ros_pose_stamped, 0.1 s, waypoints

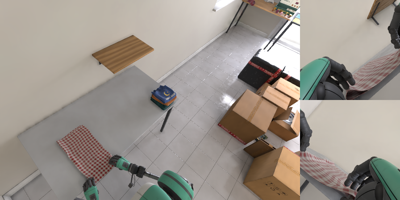R 485 -89 17, 72 29 -64, 59 23 77, 21, tips 16 29 124, 21 64 126, 4 65 125, -12 64 122, -28 67 109. L 491 74 15, 71 -30 -64, -58 26 -77, 23, tips 15 -28 124, 21 -66 125, 4 -66 125, -13 -64 122, -28 -66 109. Base. Camera 189 38 1225, 32 -50 -80, -75 -65 11
right_pose: {position: {x: 0.4849, y: -0.0888, z: 0.0170}, orientation: {x: 0.511, y: 0.746, z: 0.355, w: 0.238}}
right_gripper: {position: 0.0206}
right_thumb: {thumb_x: 0.0155, thumb_y: 0.0288, thumb_z: 0.1243}
right_index: {index_x: 0.0208, index_y: 0.0642, index_z: 0.1255}
right_middle: {middle_x: 0.0037, middle_y: 0.0647, middle_z: 0.1255}
right_ring: {ring_x: -0.0125, ring_y: 0.0645, ring_z: 0.1219}
right_little: {little_x: -0.0279, little_y: 0.0668, little_z: 0.1095}
left_pose: {position: {x: 0.4913, y: 0.0739, z: 0.0146}, orientation: {x: -0.496, y: 0.757, z: -0.352, w: 0.238}}
left_gripper: {position: 0.0228}
left_thumb: {thumb_x: 0.0154, thumb_y: -0.0284, thumb_z: 0.1237}
left_index: {index_x: 0.0210, index_y: -0.0662, index_z: 0.1249}
left_middle: {middle_x: 0.0038, middle_y: -0.0663, middle_z: 0.1247}
left_ring: {ring_x: -0.0126, ring_y: -0.0639, ring_z: 0.1216}
left_little: {little_x: -0.0278, little_y: -0.0659, little_z: 0.1092}
base: {forward: 0.0000, left: 0.0000, turn_left: 0.000}

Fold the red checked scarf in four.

right_pose: {position: {x: 0.4854, y: -0.0884, z: 0.0164}, orientation: {x: 0.513, y: 0.748, z: 0.350, w: 0.235}}
right_gripper: {position: 0.0160}
right_thumb: {thumb_x: 0.0155, thumb_y: 0.0340, thumb_z: 0.1228}
right_index: {index_x: 0.0208, index_y: 0.0609, index_z: 0.1245}
right_middle: {middle_x: 0.0037, middle_y: 0.0641, middle_z: 0.1244}
right_ring: {ring_x: -0.0125, ring_y: 0.0593, ring_z: 0.1219}
right_little: {little_x: -0.0279, little_y: 0.0615, little_z: 0.1095}
left_pose: {position: {x: 0.4905, y: 0.0736, z: 0.0150}, orientation: {x: -0.499, y: 0.755, z: -0.354, w: 0.237}}
left_gripper: {position: 0.0123}
left_thumb: {thumb_x: 0.0162, thumb_y: -0.0370, thumb_z: 0.1221}
left_index: {index_x: 0.0210, index_y: -0.0616, index_z: 0.1244}
left_middle: {middle_x: 0.0038, middle_y: -0.0649, middle_z: 0.1242}
left_ring: {ring_x: -0.0126, ring_y: -0.0633, ring_z: 0.1216}
left_little: {little_x: -0.0278, little_y: -0.0639, little_z: 0.1092}
base: {forward: -0.0001, left: -0.0002, turn_left: 0.000}
